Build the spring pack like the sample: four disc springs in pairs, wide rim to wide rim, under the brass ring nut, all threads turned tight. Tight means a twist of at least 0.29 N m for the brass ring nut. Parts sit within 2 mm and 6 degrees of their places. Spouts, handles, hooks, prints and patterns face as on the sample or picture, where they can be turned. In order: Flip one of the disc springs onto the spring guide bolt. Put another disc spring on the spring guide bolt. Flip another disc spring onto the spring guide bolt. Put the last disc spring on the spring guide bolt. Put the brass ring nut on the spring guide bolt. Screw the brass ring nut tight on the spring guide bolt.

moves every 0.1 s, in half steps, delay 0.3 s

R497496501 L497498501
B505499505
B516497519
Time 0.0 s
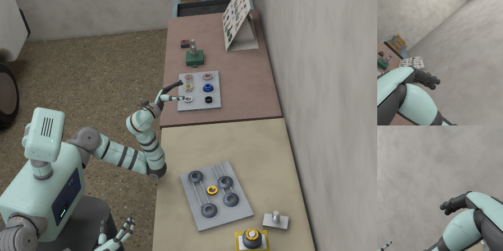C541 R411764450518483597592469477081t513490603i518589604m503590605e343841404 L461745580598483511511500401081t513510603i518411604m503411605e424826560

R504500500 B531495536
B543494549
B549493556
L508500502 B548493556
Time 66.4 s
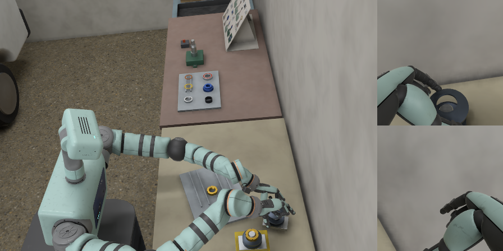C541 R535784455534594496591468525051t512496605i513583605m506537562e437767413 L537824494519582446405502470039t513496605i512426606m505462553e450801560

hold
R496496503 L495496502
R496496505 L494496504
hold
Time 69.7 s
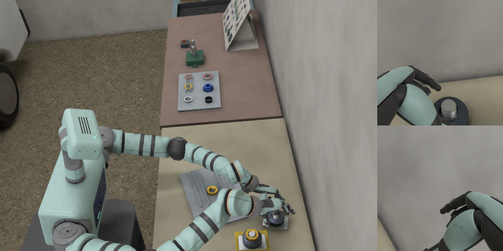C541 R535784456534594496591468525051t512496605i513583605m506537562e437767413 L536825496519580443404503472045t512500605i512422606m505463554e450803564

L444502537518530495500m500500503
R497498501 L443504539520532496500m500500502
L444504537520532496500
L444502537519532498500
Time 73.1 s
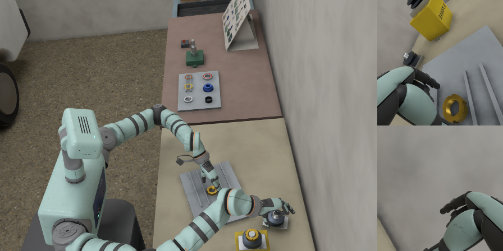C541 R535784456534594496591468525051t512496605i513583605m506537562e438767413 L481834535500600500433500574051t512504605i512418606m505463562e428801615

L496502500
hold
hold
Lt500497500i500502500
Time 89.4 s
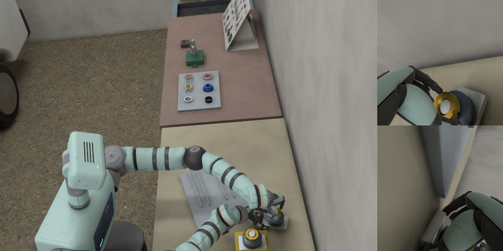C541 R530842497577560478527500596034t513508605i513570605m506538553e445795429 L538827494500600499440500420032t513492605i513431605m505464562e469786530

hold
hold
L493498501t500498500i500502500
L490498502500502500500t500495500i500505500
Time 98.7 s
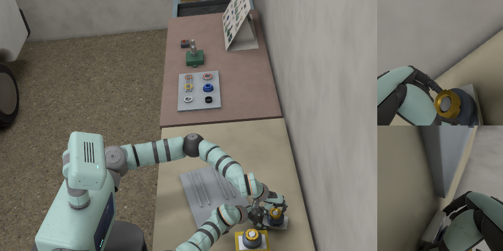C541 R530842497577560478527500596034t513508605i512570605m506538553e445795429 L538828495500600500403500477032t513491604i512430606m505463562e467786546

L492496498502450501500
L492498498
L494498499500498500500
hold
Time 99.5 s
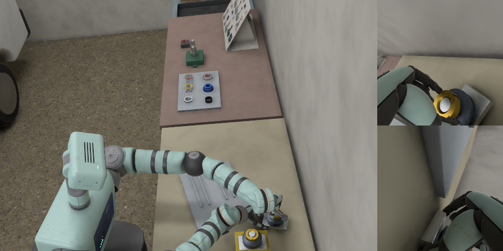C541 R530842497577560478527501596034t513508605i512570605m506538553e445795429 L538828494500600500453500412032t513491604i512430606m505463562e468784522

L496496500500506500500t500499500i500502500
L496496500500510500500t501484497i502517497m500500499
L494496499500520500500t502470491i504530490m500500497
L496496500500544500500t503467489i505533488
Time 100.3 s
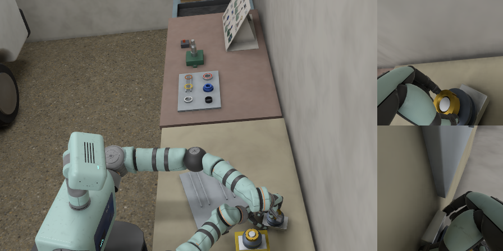C541 R530842496577560478527500596034t513508604i512570605m506538553e445795429 L538828494500600500436500423022t514484604i511437605m505463560e469784530

Rt502527495i503474495 L496496500498598499500t498493499i501509499
L496496500498596499500t498495499i501507499m500500498
Rt502530494i503472494 L498496499498596499500i501507499m500500498
Rt502532493i503470492 L498496499498596499500t499493499i501509499
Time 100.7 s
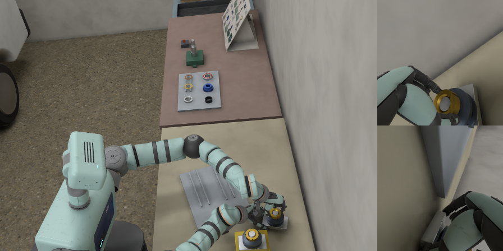C541 R530842497577560478527500596034t513507605i512569605m506538553e445795429 L537828494499600500402499481022t514484604i512436605m505463556e467787548

Ri503469492 L498496499500596500500t500489498i502513498m500499498
Ri504469492 L498496499500596500500t500485497i502516496
L498496499498594499500t501485497i502516496
Rt502531494i504470493 L496496498498582499500t501483496i502518496
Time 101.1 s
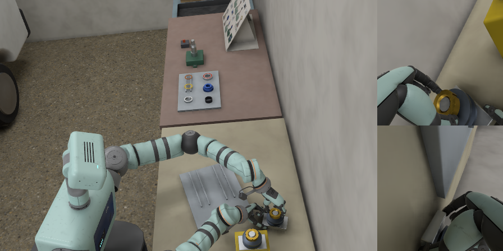C541 R530842497577560478527500596034t513507604i512569605m506538553e445795429 L537828494500600500415500552023t513485604i512436605m505463554e464791557

L496494498500570500500
Rt502529494i502472493 L496494498500558500500t500482496
Ri502472494 L495496497501534498500
Rt502528495i503473494
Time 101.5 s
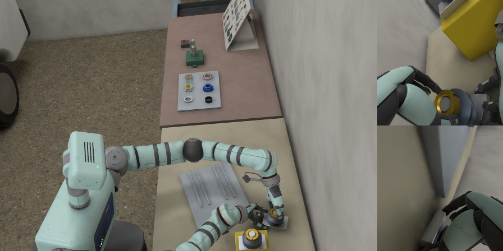C541 R530842497577560478527500596034t513508605i513570605m506538553e445795429 L538828494500600500468500595023t513485604i513437605m505462553e466793547

Lt500484497i502517497
Rt502527495
L493494501500496500500t499490498i501511498
L494496499500486500500t500497500i500503500
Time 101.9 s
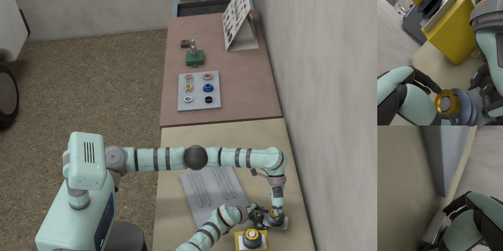C541 R530842496577560478527500596034t513508605i512570605m506538553e445795429 L538828494500600499495501600023t514485604i513437605m505462553e468789534

L494496499502468501500t500501500i500499500
L496496500502436501500i499498500
L494496499500408500500t501501500i500498500
L492496498498396499500t501502500i500498500e482490574
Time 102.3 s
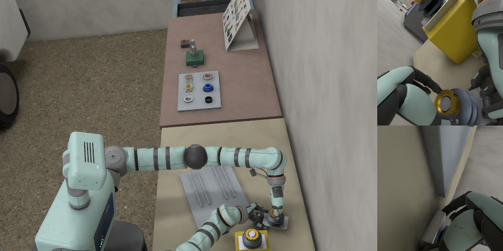C541 R530842496577560478527500596034t513507605i513570605m506538553e445796429 L538828494500600500490500600024t513486604i513436606m505462553e468790537

L495496497498394499500t500504500i500496500m500501502
L495496496498394499500m500500505
L497496496498394499500m500500505
Rt503528495i502473494 L497496496500394500500m500500505
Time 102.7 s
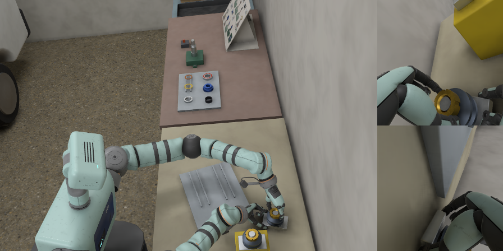C541 R530842497577560478527500596034t513507605i513570605m506538553e445796429 L537828495500600501433499574027t514487604i513434606m505462553e464792555

L498496499500392500500m500500504
L498496499500390500500m500501504
L497496496500390500500
L497496496502392501500
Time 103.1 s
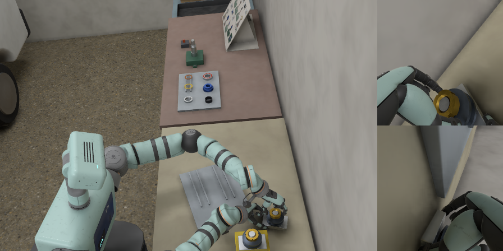C541 R530842497577560478527500596034t513507605i513570605m506538553e445796429 L537828494499600500400499503032t513491604i513430606m505463558e466786553

L495494497502404501500
L492494498502442501500
L492496498502480501500
hold
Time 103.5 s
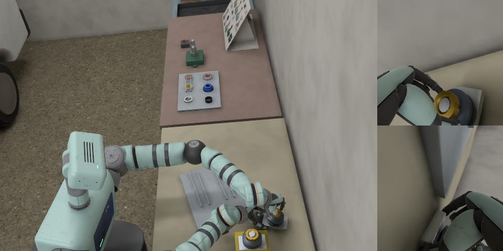C541 R530842497577560478527500596034t513507605i513570605m506538553e445795429 L538828494500600499430499428031t513491604i513430606m505464562e469783532

hold
hold
hold
L496498500
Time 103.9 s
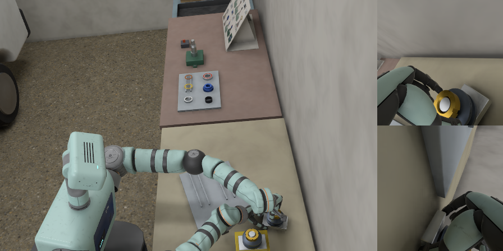C541 R530842496577560478527500596034t513507605i513570605m506538553e445795429 L538828494500600500451500413031t513491604i513430606m505464562e468783523

L497498501
hold
hold
Lt500499500
Lt500495500i500504500
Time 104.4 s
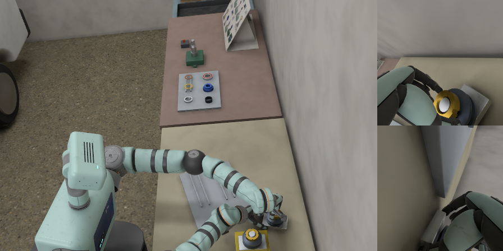C541 R530842497577560478527500596034t513507605i513570605m506538553e445795429 L538828494500600500451500413031t513491604i513430606m505464562e468783522

L494496499500502500500
L494496499500504500500t500495500i500505500
L495496502500506500500t499496500i500505500
L496496500500510500500t500490498i501511498
L496496500500518500500t501475494i503525493m500500498
L496496500500542500500t502465488i504533487m500500497
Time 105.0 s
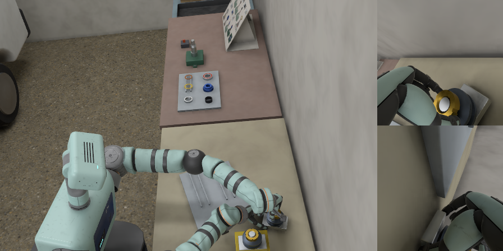C541 R530842497577560478527500596034t513507605i513570605m506538553e445795429 L538828494500600500450500413026t513487604i513433606m505464562e468783523

L496496500500566500500t501471491i503528491e500502573
L495496502500582500500t501476493i501523493m500500497
L496496503498592499500t501479494i500521494
L497496501498596499500t500483496i501517496m500500497
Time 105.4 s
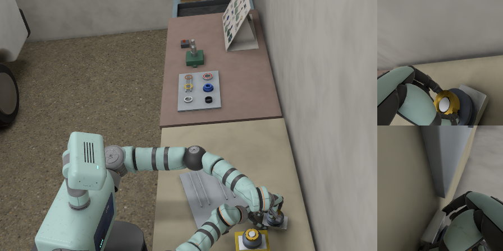C541 R530842497577560478527500596034t513507605i513570605m506538553e445795429 L538828494500600500435500424021t514484604i515437605m505463560e469783530

L497496501500596500500t499488498i501512498
L497496501500596500500t498491499i501508499m500500497
L497496501498596499500t498493499i501507499
L497496501498594499500t498494499i501506499m500500498
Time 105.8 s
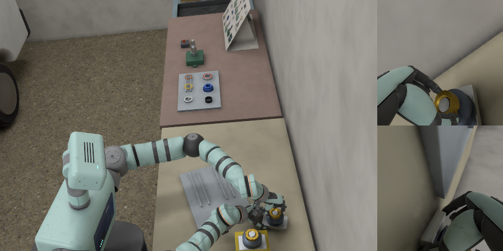C541 R530841497577560478527500596034t513507605i513570605m506538553e445795429 L537828494500600500404500473022t515484604i513437605m505463557e467785549

L498496499500594500500t498493499i501507499m500499498
L500496500500596500500t498489498i501512498m500499499
L500496500498594499500t499485497i501515497
L498496499498582499500t499484496i501516496
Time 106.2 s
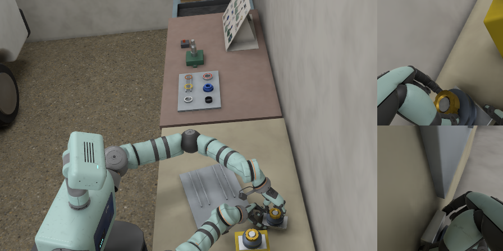C541 R530842497577560478527500596034t513508605i513570605m506538553e445795429 L537828494500600500414499552023t515485604i513436605m505463554e464790557

L498496499500570500500t499482496i502518496
L496496498500560500500t498482496i502518496
L495496497500536500500t497483496
L492496498500512500500
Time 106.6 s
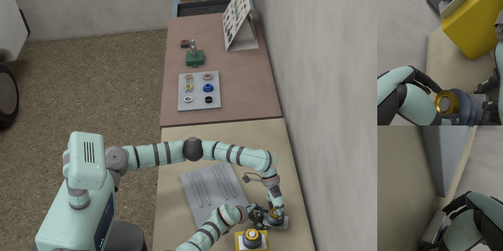C541 R530842497577560478527500596033t513508605i513570605m506538553e445795429 L538828495500600500467500594023t515484604i513436605m505463553e466793548

hold
hold
L494496499500488500500t498488498i501512498
L494496499500472500500t499497500i500504500
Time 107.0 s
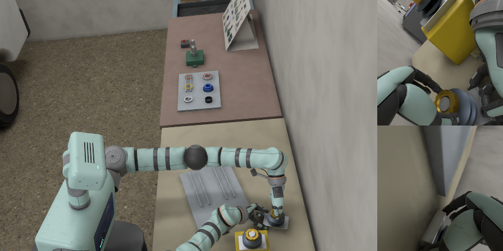C541 R530842496577560478527500596033t513508605i513570605m506538553e445796429 L538828494500600500495500600022t515484604i514436605m505463553e469788534

L496496500502442501500t501500500i500499500
L496496500500412500500t501501500i500499500e482510591
L494496499498398499500t501502500i500499500
L492496498498394499500i500498500
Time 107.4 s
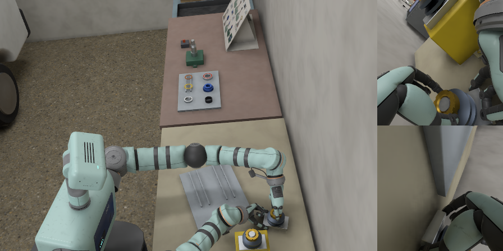C541 R530842496577560478527500596033t513508605i513570605m506538553e445796429 L538828494500600500488500599023t514485604i514436605m505463553e468791540

L495498497500396500500t501504500i500496500
L497498496500396500500t500503500
L497496496498392499500t499503500m500501502
L497494496498392499500t498502500i499500500m500500505
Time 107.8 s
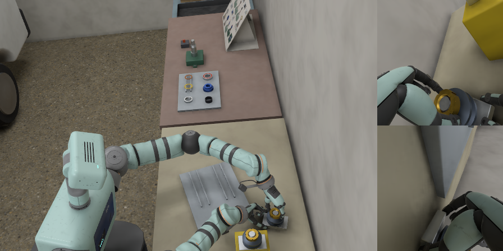C541 R530842497577560478527500596034t513508605i513570605m506538553e445796428 L537828495500600501429499571026t515487605i514434606m505463553e464789557

L498496499500392500500i499500500m500501506
L498496499502392501500m500500505
L497496496502392501500t499500500m500500504
L497496496502398501500m500500503
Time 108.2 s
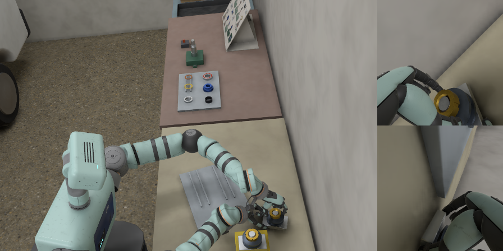C541 R530842497577560478527500596034t513508605i513570605m506538553e445796429 L537828494500600499401500487031t514490605i514430605m505463555e466784550

L495496497502434501500
L492496498503476499500
hold
hold
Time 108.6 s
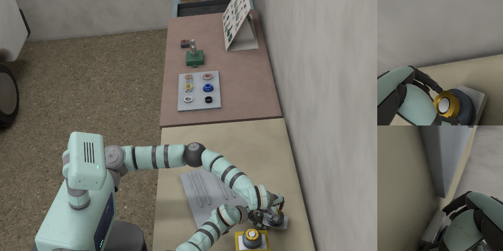C541 R530842497577560478527500596034t513508605i513570605m506538553e445795429 L538828494500600499441499419031t513491605i513431605m505463561e469782527

L493496501499502502500t500498500i500502500
Lt500495500i500505500
L495496502500504500500
L496496500500506500500t500496500i500505500
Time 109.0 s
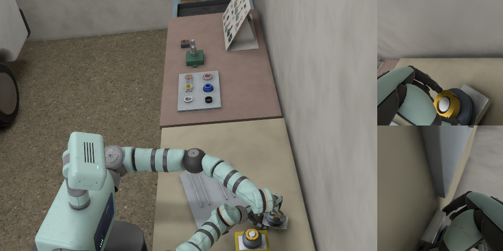C541 R530842497577560478527500596034t513508605i513570605m506538553e445795429 L538828494501600500450500414031t513491605i513431605m505464562e468782523

L496496500500510500500t500499500i500501500
L496498500500518500500t500486497i501514497m500500499
L496498500500542500500t502473493i503527492m500500497
L496496500500566500500t502468489i504532488e500500569
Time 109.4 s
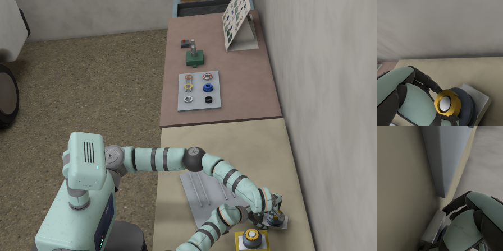C541 R530842497577560478527500596034t513508605i513570605m506538553e445795429 L537828495500600500447500415025t513487605i513435605m505464562e469782525

L496496500500582500500t502473492i504527491m500500497
L496496498500592500500t501475493i502525492m500500497
L496496498498594499500t502479495i500522494
L496496498497594501500t501482496i500519495m500500497
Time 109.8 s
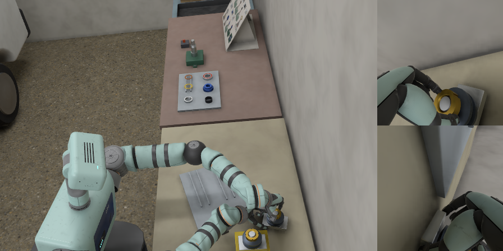C541 R530842496577560478527500596034t513508605i513570605m506538553e445795429 L537828495500600500423500436021t514484604i514437605m505463560e469782536

L496496498499594502500t501487497i502514497
L496496498498594499500t500491498i501511498m500500498
L498496499498594499500t500494499i502509499m500500498
L498496499498594499500t500493499i501510499m500499498
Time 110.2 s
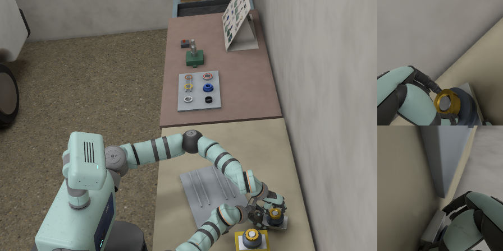C541 R530842497577560478528500596034t514508605i513570605m506538553e445795429 L537828495500600500400500501021t513484604i513437605m506463556e466785553

L498496499500594500500t500489498i502514497
L498496499500592500500t500485497i502518496
L496496498500584500500
L496496498501576498500
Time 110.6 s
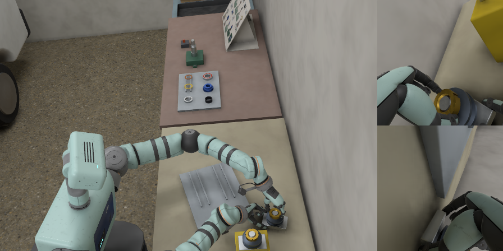C541 R530841497577560478528500596034t514508605i513570605m506538553e445795429 L537829495500600500426500567023t513485604i513436605m506463554e464790557

L496496498501560498500
L494496499501532498500i502516497
hold
hold
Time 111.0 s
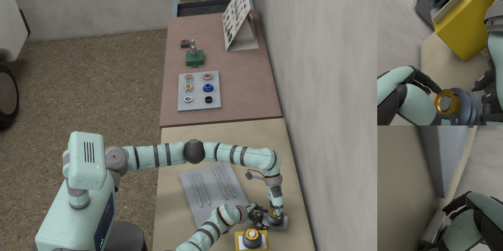C541 R530842497577560478527500596034t514508605i513570605m506538553e445795429 L538829495500600500481500598022t514485604i513437605m505462553e468791542

L493496501
Lt500486498i502515497
L494496499500494500500t500492499i501509499
L494496499500484500500t500499500i500502500
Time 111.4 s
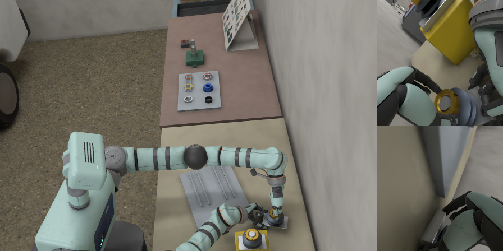C541 R530842497577560478527500596034t513508605i513570605m506538553e445795429 L538829495500600500495500600022t514484604i513436605m506462553e469789535

L496496500500466500500t500501500i499499500
L496496500500432500500t501501500i500499500
L494496499500406500500t501502500i500498500e482500589
L494496499500398500500t500502500i500498500
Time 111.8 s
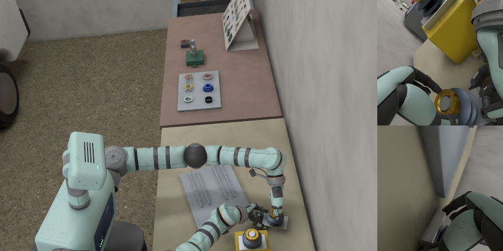C541 R530842497577560478527500596034t513508605i513570605m506538553e445795429 L538829495500600500489500599024t513485604i513436605m506462553e468790539

L495496497498394499500t500504500i500496500m500501503
L495496496498394499500m500501506
L497496496498394499500i500498500m500501506
L498496499500392500500m500500505
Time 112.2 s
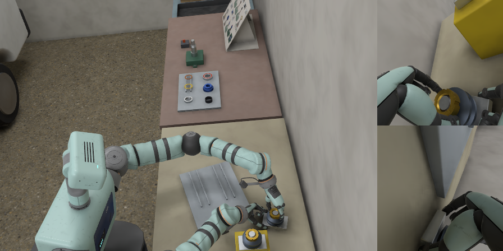C541 R530842497577560478527500596034t513508605i513570605m506538553e445795429 L537829495499600501432499574027t513487604i513433605m506462553e464790556

L498496499500390500500m500500504
L497496496500390500500
L497496496502392501500
L496496498502392501500
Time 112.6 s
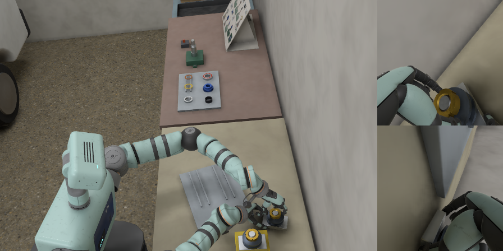C541 R530842497577560478527500596034t513508605i513570605m506538553e445795429 L537829495499600500400499501031t513490604i513430605m506464559e466783553

L495496497503406499500
L495494497503448499500
L494496499
L493498501499498502500
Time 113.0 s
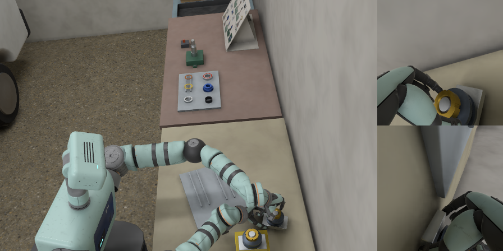C541 R530842497577560478527500596034t513508605i513570605m506538553e445795429 L538829495500600499432499427031t513491604i513430605m505464562e469781532

hold
hold
L495496497t500496500i500503500
L496496498500502500500t500495500i500505500
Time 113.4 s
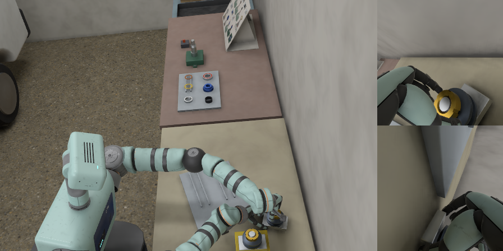C541 R530842496577560478527500596034t513508605i513570605m506538553e445795429 L537828495500600500451500413031t513491604i513430605m505464562e468781523

L496496498500504500500
L496496500500506500500t500496500i500505500
L496496500500510500500t500493499i501508499
L496496500501518498500t501477494i502523494m500500498
